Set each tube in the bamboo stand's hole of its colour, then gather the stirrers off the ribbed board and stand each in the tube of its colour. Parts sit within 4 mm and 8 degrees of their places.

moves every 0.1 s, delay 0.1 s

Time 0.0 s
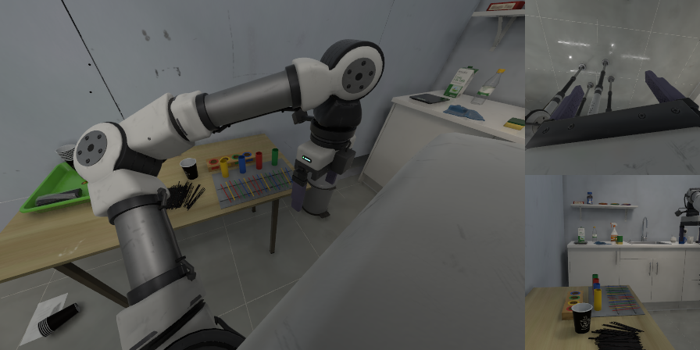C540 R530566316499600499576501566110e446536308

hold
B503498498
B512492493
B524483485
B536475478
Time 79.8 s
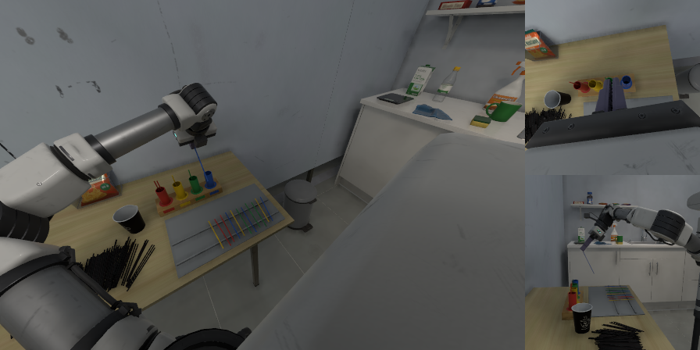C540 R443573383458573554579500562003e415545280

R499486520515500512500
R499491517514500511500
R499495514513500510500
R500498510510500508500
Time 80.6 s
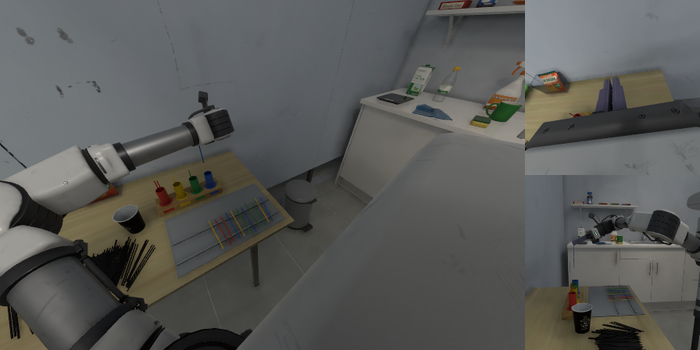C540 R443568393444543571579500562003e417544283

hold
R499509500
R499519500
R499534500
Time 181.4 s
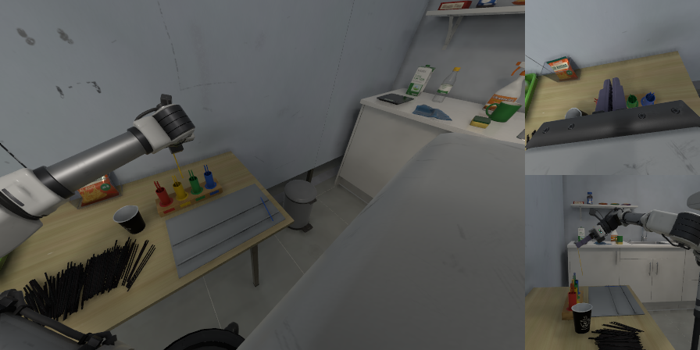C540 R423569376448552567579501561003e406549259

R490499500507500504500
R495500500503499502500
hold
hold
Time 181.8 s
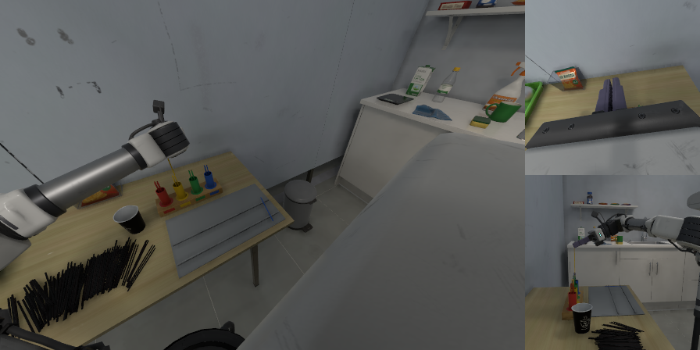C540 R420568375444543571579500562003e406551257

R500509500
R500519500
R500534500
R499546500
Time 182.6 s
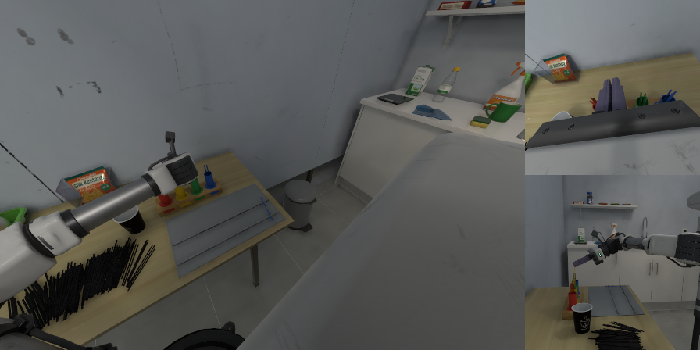C540 R420594376444543571579500562003e403565259

R500525499
R500514500
R500507500
R500503500
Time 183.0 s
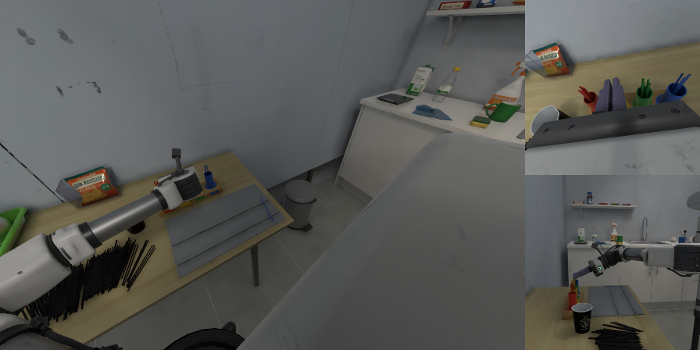C540 R420603376444543571579500562003e403569259

hold
hold
R500501500500500500510
hold
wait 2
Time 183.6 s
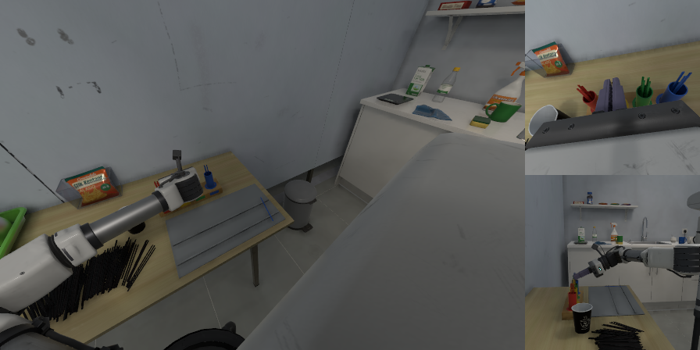C540 R420603376444543571579500562012e402569259

hold
R500499500
hold
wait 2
R502499498497500499500
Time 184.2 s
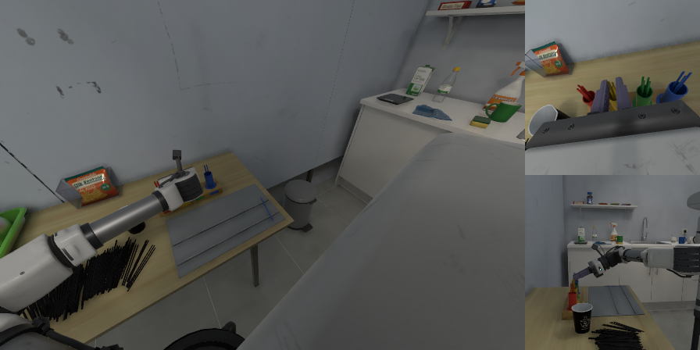C540 R420603376444543571579500562013e403569259

R506498496494501497500
R512498494490502494500
R518499492486502491500
R525500494483503490500
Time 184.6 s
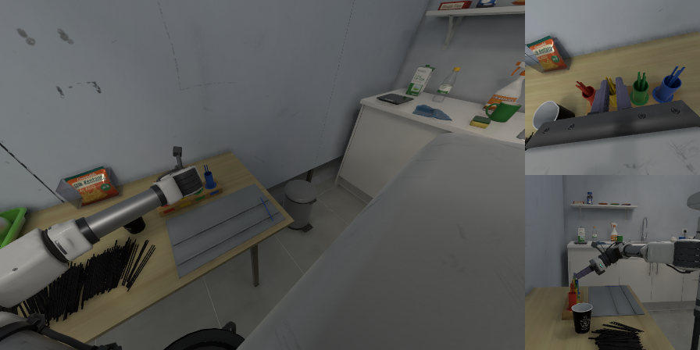C540 R426603373451559564580502560013e403564260

R530502496483503490500
R534504500483503490500e508492525
R535506502483503490500e510496530
R539509505482503490500e513498536
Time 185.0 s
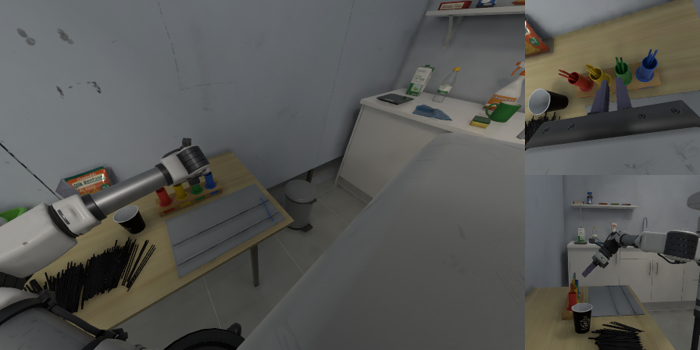C540 R438604373462577551583505555013e407560270

R541511506483503490500
R543512508483503490500
R543512508483503490500
R544514509483503490500
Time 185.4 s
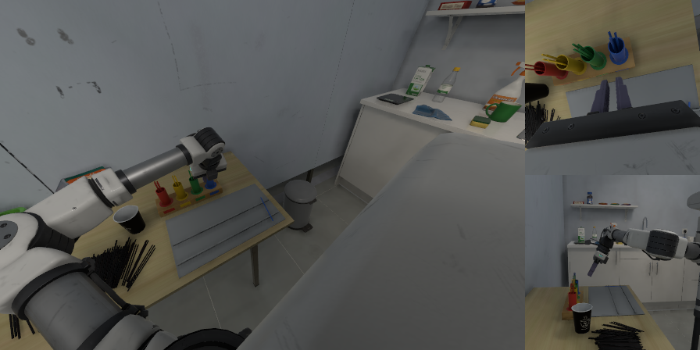C540 R455609375475592531586506550013e414560286

R544515510483502490500
R543516511483502490500
R542516510483503490500
R541516509483503490500
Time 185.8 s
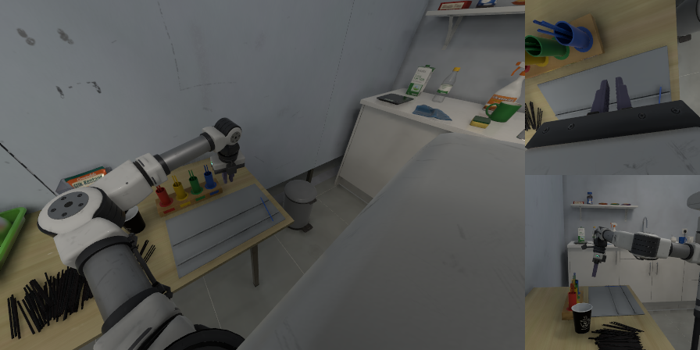C540 R473615379489599508589506546013e425564302

R540516509484503490500
R537517508484503490500
R533516507483503490500
R530515505483503490500
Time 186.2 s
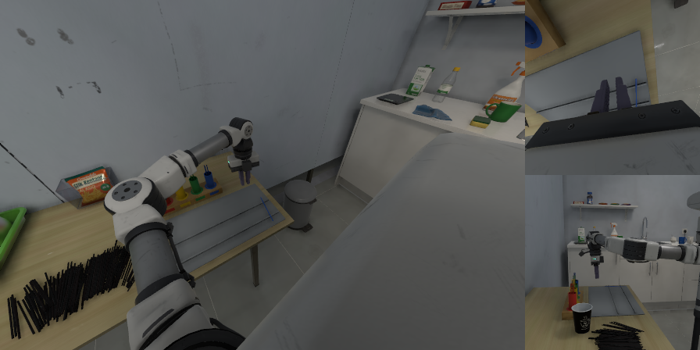C540 R488622383503599484591504541013e439570315

R527515503484503491500e533510521
R521513500485503491500e530507518
R515511498487502492500e524503513
R509509498492501495500e514503507
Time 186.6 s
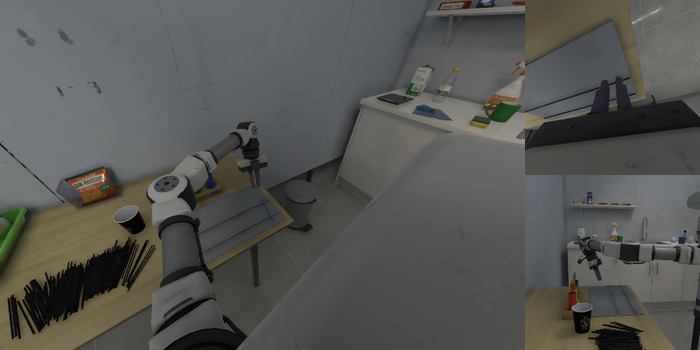C540 R497627383514591462593501537013e451573323

R505506499497501498500e507499504
R503504499499500499500
R501503499
R500502500
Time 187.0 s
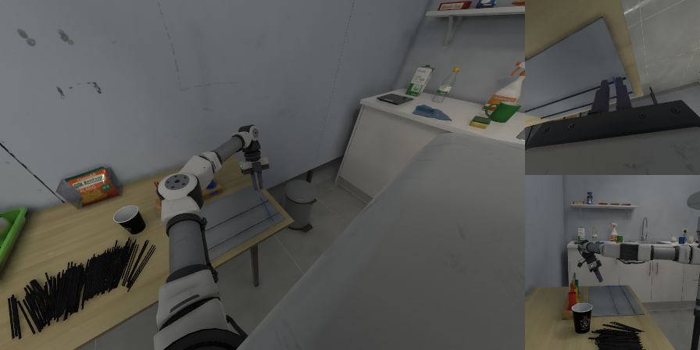C540 R499630382516590459593500537013e453574323

hold
R500500500
hold
R500502499
R502508495
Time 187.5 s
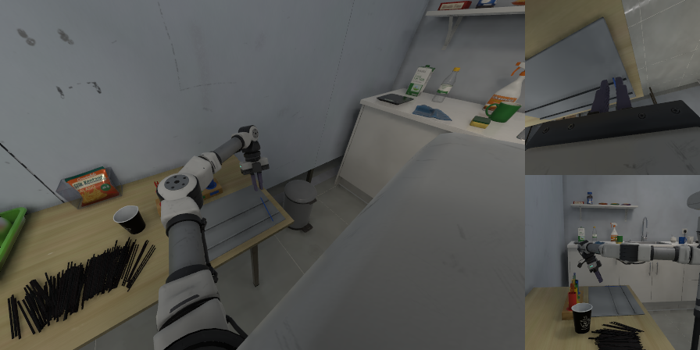C540 R499630382516590459593500537013e453574323

R504516490500501501500
R504518490
R503516494
R501510498
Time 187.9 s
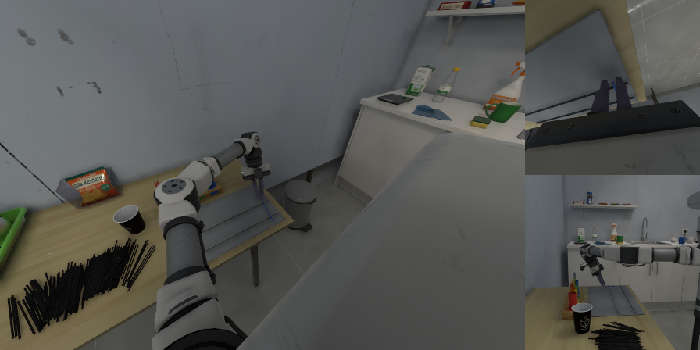C540 R500637379515590459593501536013e451577322

R500506500
hold
R500501500
R500501500500500500487
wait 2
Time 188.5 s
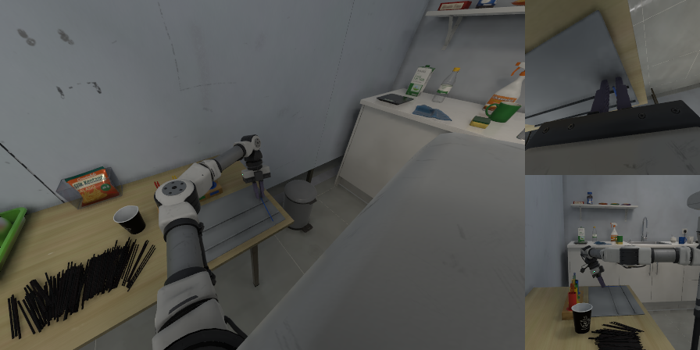C540 R500638379515590459593501536013e451578322

hold
hold
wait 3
R499493500502500500500
R497485501504499502500
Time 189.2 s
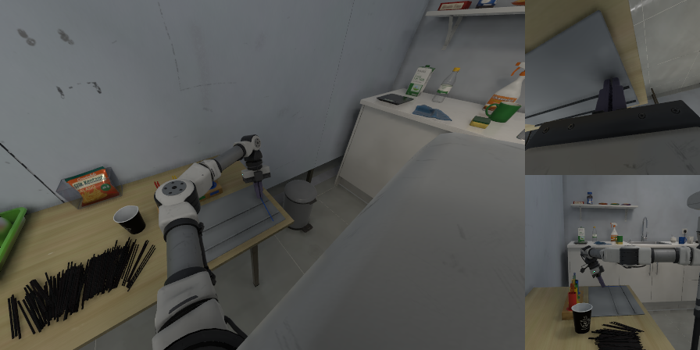C540 R500638379515590459593501536003e450578322

R493473503509498505500
R490465504513498508500
R486460505516497509500
R484460505517497509500
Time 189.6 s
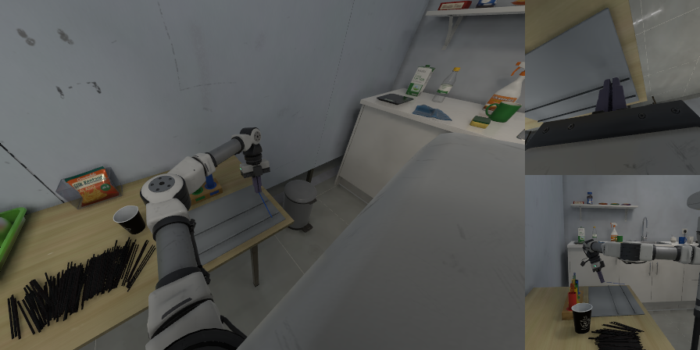C540 R497626380508596473592503538003e444567318

R481460505517497509500
R479459505516497510500
R477460506516497510500
R476460507516498510500
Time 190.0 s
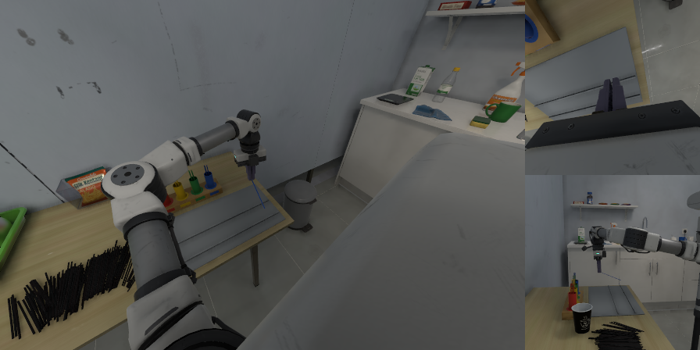C540 R489610382496600497590505543003e437553310

R475462506517498510500
R474463506517497510500e487478478
R473465506517497509500e486487480
R472466506516497509500e486491481
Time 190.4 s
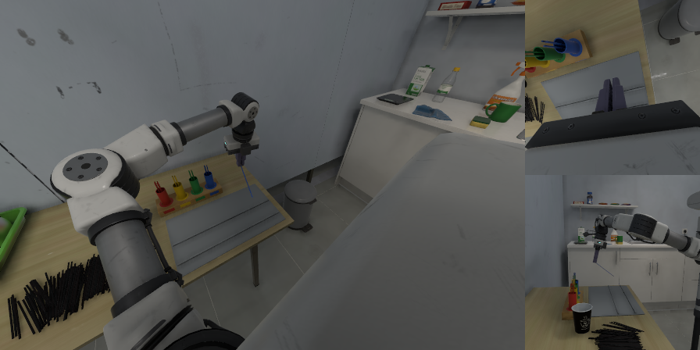C540 R478594385482596521587506548003e432544302

R471468506516497510500e486497484
R471469506517497510500e486498484
R472473506517497510500e486499483
R473474506517497510500e486504485
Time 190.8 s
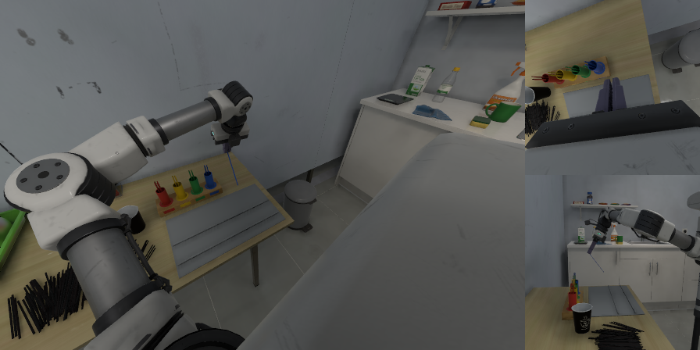C540 R466581388468585542585506553003e426543295

R473478506517497510500e487505486
R473481505517497510500e488500484
R475484505517497510500e489497483
R477487504517498510500e489506487
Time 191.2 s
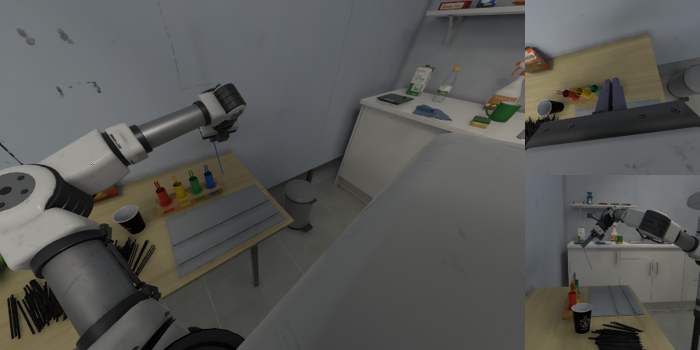C540 R454571390454565561581503558003e421544288

R479492504516498509500e488517492
R481495504514497508500e489516493
R487497503511498506500
R493499501507499504500
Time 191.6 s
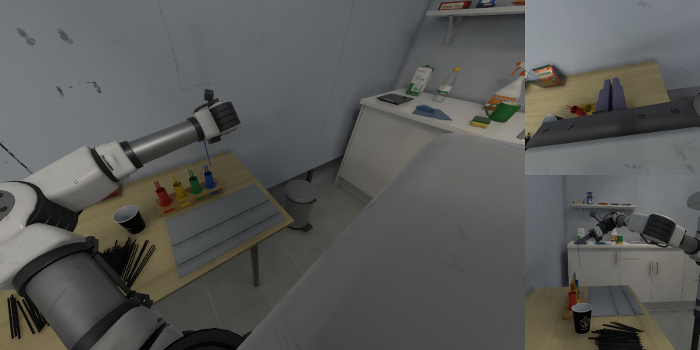C540 R447568392446548569579501561003e417548285

hold
R499501500501500501500
hold
hold
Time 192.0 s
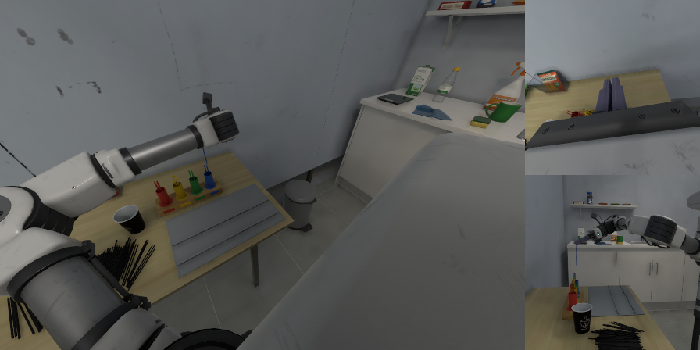C540 R446568392445543571579500561003e416549284

R500508500
R500519500
R500534500
R499546500
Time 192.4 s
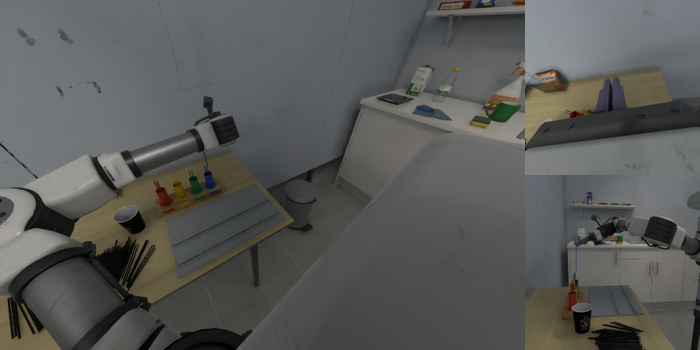C540 R446575392444543571579500561003e416551285

R500552500e496525505
R500551500e497527506
R500545500e498523505
R500537500e499519504
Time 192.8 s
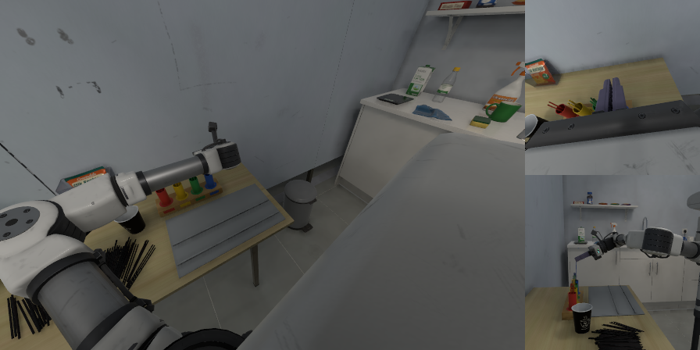C540 R446596392445543571579500561003e414561287

R500525500
R500515500
R500507500
hold
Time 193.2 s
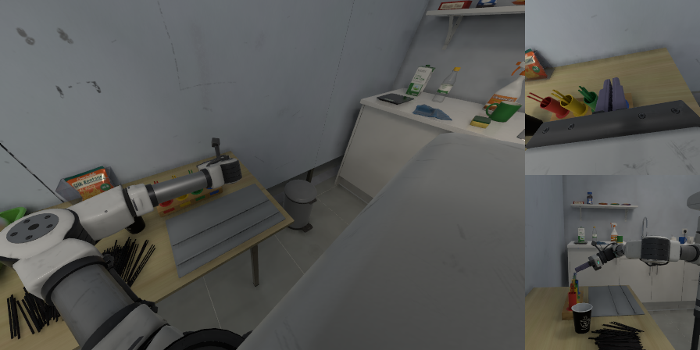C540 R446603392445543572579500561003e414565288

hold
R499501500
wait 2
R500501500500500500510
hold
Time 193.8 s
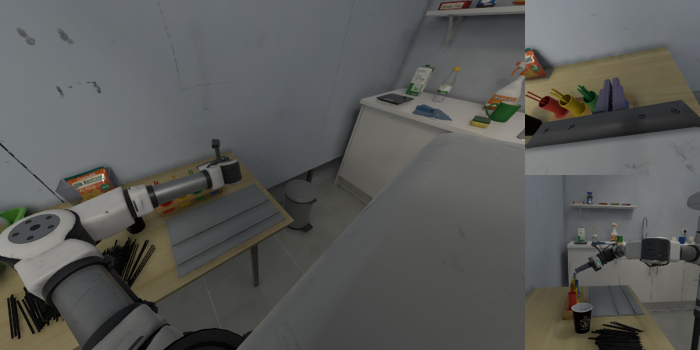C540 R446603392445543572579500561003e414565287

hold
hold
R500499500
hold
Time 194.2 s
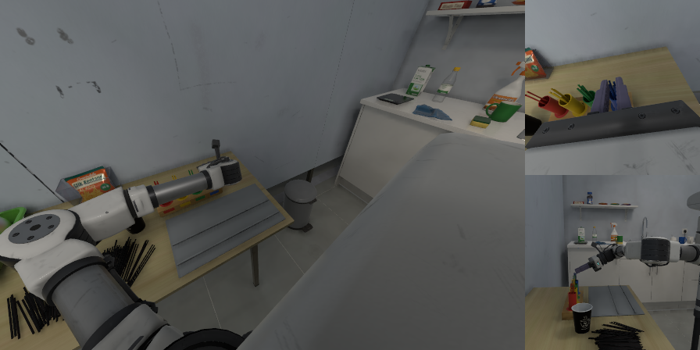C540 R446603392445543572579500561013e414565287

hold
hold
R504496493498501499500
R508491484496502498540
R505483470494503496540
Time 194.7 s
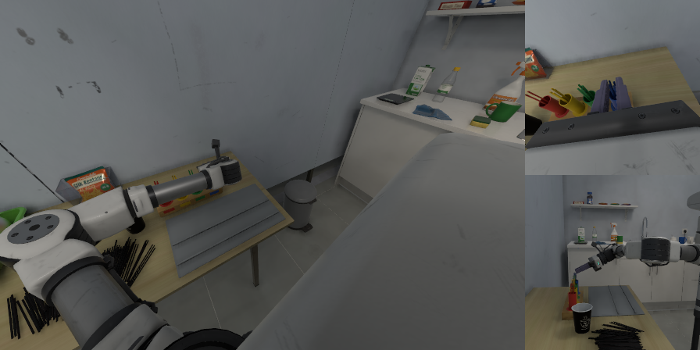C540 R447602389446545571580500560013e413563286

R499478459491504494540
R493475455490505493540e482486454
R490477459491505493537
R492484471494504495500
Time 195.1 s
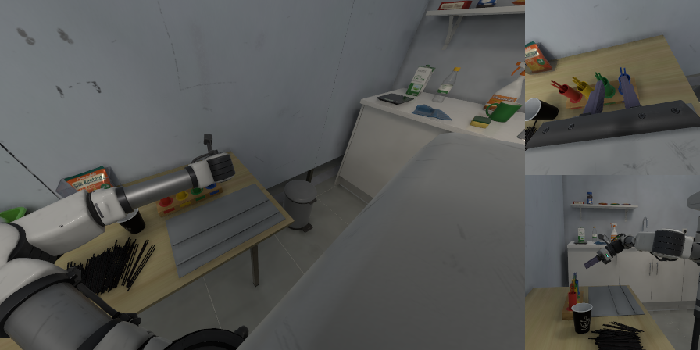C540 R446593374454556569583500555044e407558269

R496491484496502497500
R499496493
R499499497
hold
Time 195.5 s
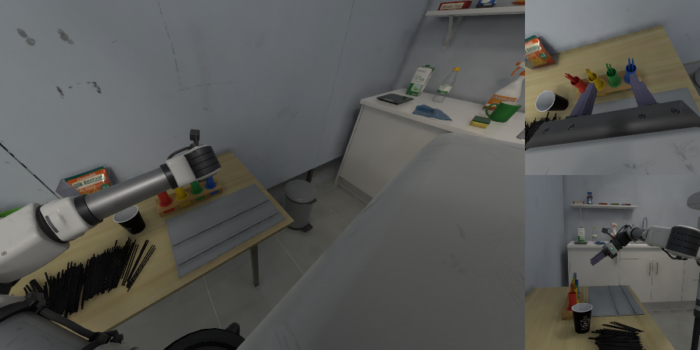C540 R444590367458561567585500553060e405557264

hold
hold
hold
hold
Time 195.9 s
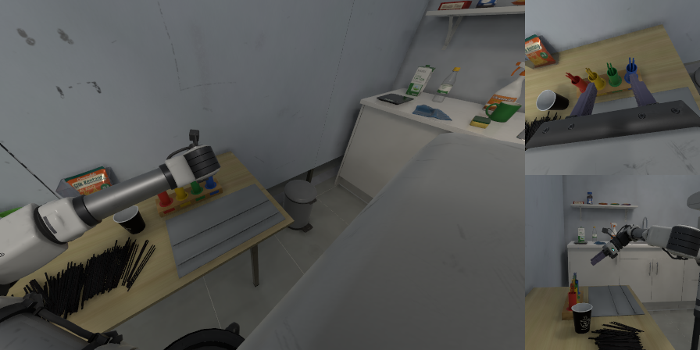C540 R444590367458561567585500553060e405557264

hold
hold
hold
hold
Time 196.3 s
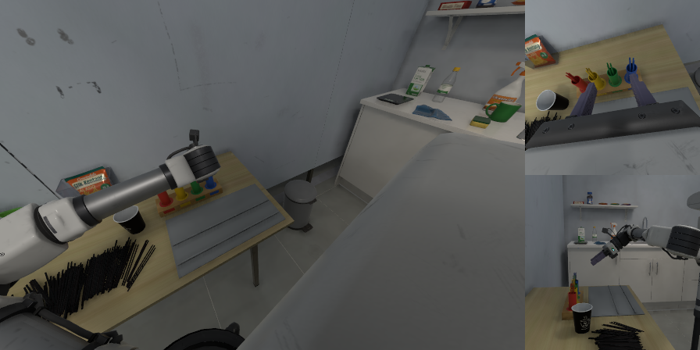C540 R444590367458561567585500553060e405557264

done
